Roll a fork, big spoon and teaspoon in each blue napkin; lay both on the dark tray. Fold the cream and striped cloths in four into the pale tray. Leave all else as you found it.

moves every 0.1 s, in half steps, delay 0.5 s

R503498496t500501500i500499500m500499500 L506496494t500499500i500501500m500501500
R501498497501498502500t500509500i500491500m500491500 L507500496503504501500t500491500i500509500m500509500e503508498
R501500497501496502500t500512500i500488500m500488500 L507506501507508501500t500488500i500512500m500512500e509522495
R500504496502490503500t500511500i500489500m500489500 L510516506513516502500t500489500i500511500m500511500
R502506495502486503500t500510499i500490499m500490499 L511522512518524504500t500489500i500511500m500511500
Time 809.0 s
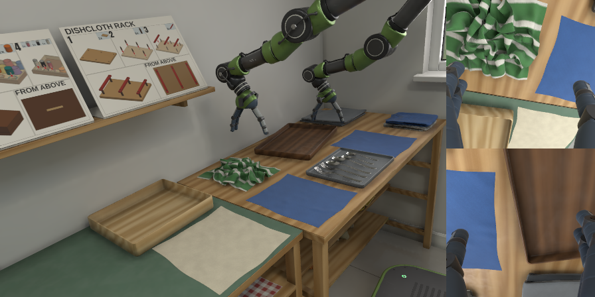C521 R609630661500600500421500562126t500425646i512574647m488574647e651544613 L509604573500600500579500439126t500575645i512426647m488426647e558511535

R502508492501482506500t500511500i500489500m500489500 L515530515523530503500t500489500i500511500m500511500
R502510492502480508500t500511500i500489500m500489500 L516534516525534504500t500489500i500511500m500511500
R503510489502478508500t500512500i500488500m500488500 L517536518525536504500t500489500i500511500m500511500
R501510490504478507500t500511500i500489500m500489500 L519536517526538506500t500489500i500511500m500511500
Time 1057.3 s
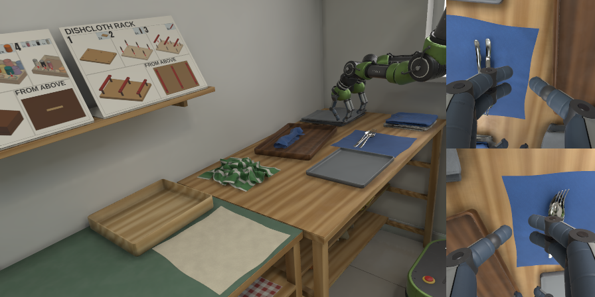C521 R647626671502600498570497429020t500481646i512518646m488518646e734560620 L622626647502600498430503571020t500519645i512482647m488482647e670559557

R502552499e498554501 L501554497e499554503
R501550497e498554501 L501550497e499554503
R501546497e498554501 L502546499e499554503
R501536497e498550501 L502536499e499550503
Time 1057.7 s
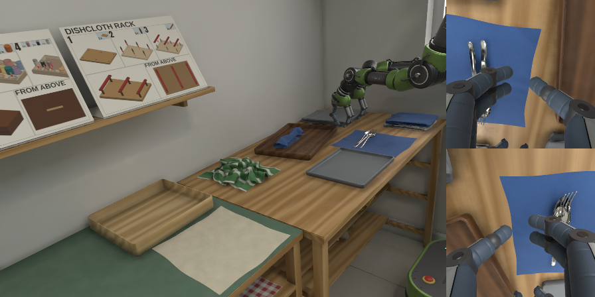C521 R647634671502600498570497429020t500481646i512518646m488518646e734567620 L622634647502600498430503571020t500519645i512482647m488482647e670566557

hold
hold
hold
hold
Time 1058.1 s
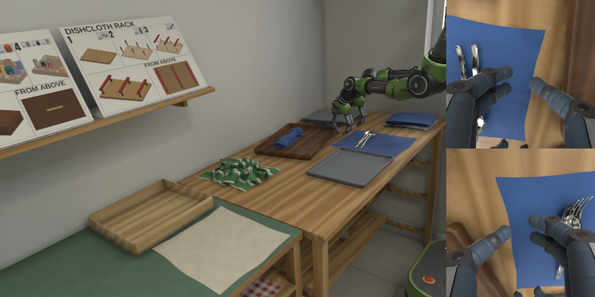C521 R647644671502600498570497429020t500481646i512518646m488518646e734576620 L622644646502600498430503571020t500519645i512482647m488482647e670575557

R502506499 L502504499
R502512499 L500510500
R502516499 L500514500
R502518499 L500518500500502500500
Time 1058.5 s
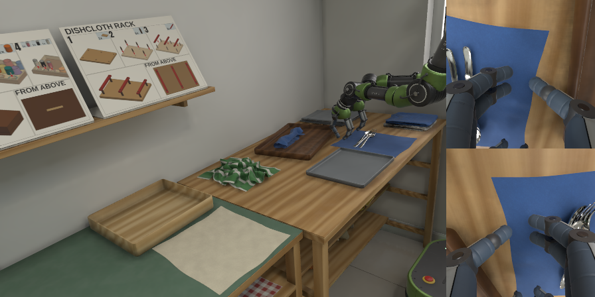C521 R647648671502600498570497429020t500481646i512518646m488518646e735582620 L622648647502600498430503571020t500519645i512482647m488482647e670582557

R502518499 L500518500
R502516499 L500516500
R502512499 L500510500
hold
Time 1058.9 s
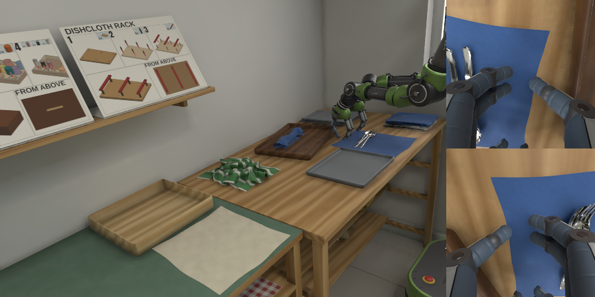C521 R647649671502600498570497429020t500481646i512518646m488518646e734582620 L622649647502600498430503571020t500519645i512482647m488482647e670582557

L500502500501500502500
hold
hold
hold
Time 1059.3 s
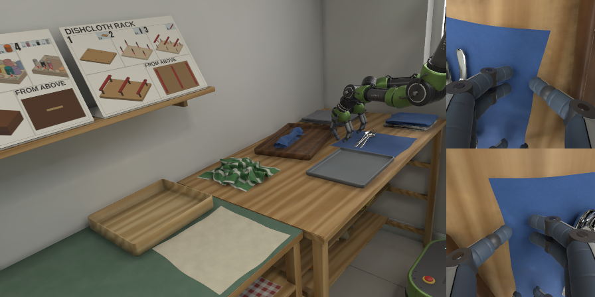C521 R647652671502600498570497429020t500481646i512518646m488518646e734582620 L622652647502600498430503572020t500519645i512482647m488482647e670581558

hold
hold
R499498498
hold
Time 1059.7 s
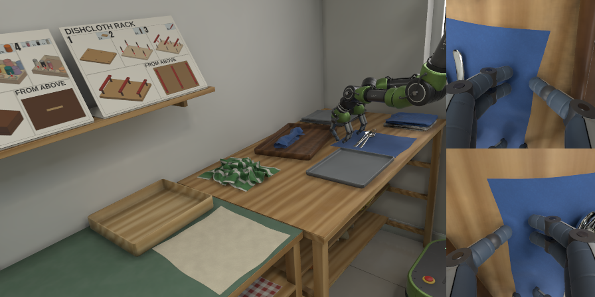C521 R647653671502600498570497429020t500481646i512518646m488518646e734582620 L622653647502600498430502572020t500519645i512482647m488482647e670581558

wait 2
R502500499
R502502499 L502500499
R502504499 L502502499
R502504499 L502504499
R502506499 L501506497
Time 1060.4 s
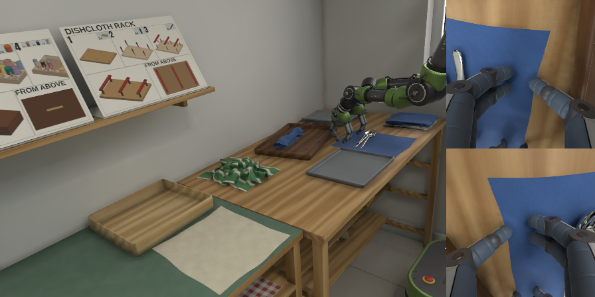C521 R647653671502600498570497429020t500481646i512518646m488518646e734582620 L622653647502600498430502572020t500519645i512482647m488482647e670581558

L501508497
L503508496
L503508496
Lt500501501
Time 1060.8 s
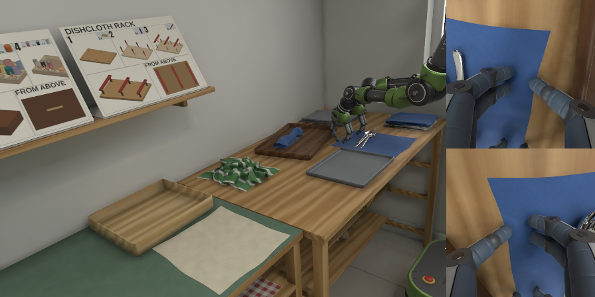C521 R647653671502600498570497429020t500481645i512518646m488518646e734582620 L622653647502600498430502572020t500519645i512482647m488482647e670581558

L503508496
hold
Lt500502501
hold
